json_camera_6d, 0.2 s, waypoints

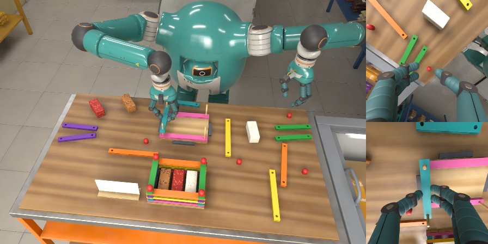R -65 -23 1052, 2 67 74, 99 6 -9, 14, tips 0 -17 146, 12 14 147, -12 14 147. L 377 -85 1006, 0 68 74, -54 -62 57, 31, tips 0 25 146, 12 -24 147, -12 -24 147. Base. Camera 839, 0 -67 -74
{"right": {"position": [-0.065, -0.023, 1.052], "rotation": [0.105, -0.739, 0.666, 0.994, 0.062, -0.088], "gripper": 0.014, "thumb": [0.000, -0.017, 0.146], "index": [0.012, 0.014, 0.147], "middle": [-0.012, 0.014, 0.147]}, "left": {"position": [0.377, -0.085, 1.006], "rotation": [-0.844, 0.394, -0.364, -0.536, -0.623, 0.570], "gripper": 0.031, "thumb": [0.000, 0.025, 0.146], "index": [0.012, -0.024, 0.147], "middle": [-0.012, -0.024, 0.147]}, "base": [0.000, 0.000, 0.000]}

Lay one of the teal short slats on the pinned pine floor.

{"right": {"position": [-0.065, -0.011, 1.065], "rotation": [0.097, -0.744, 0.661, 0.995, 0.063, -0.075], "gripper": 0.001, "thumb": [0.000, -0.011, 0.144], "index": [0.012, 0.010, 0.145], "middle": [-0.012, 0.010, 0.145]}, "left": {"position": [0.377, -0.087, 1.006], "rotation": [-0.845, 0.394, -0.363, -0.536, -0.617, 0.577], "gripper": 0.031, "thumb": [0.000, 0.025, 0.146], "index": [0.012, -0.024, 0.147], "middle": [-0.012, -0.024, 0.147]}, "base": [0.000, 0.000, 0.000]}
